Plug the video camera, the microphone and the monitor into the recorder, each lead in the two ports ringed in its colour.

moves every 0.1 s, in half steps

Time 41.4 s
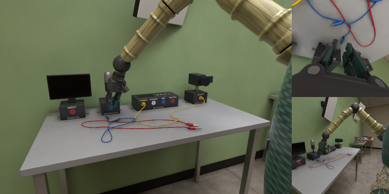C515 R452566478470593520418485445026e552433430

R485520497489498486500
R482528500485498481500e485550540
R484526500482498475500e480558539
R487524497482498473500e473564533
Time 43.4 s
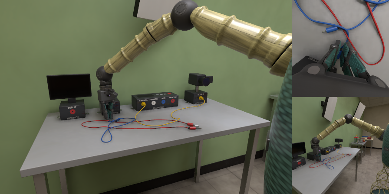C515 R447584477504600494417500445011e539463444

hold
R502500498
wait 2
R500500498
hold
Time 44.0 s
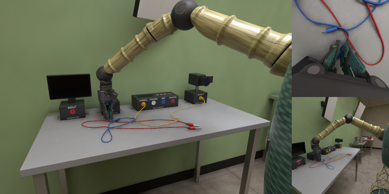C515 R447584477504600494417500445011e539463443

hold
hold
R500474500
R502448500503500503500
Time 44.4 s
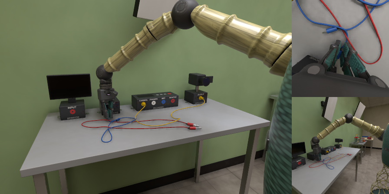C515 R447581477503600494417500445011e539462443

R503430497507502515500
R507428496515506527500e555412487
R512438497523508536500e557402472
R519456494525510537500e547406456
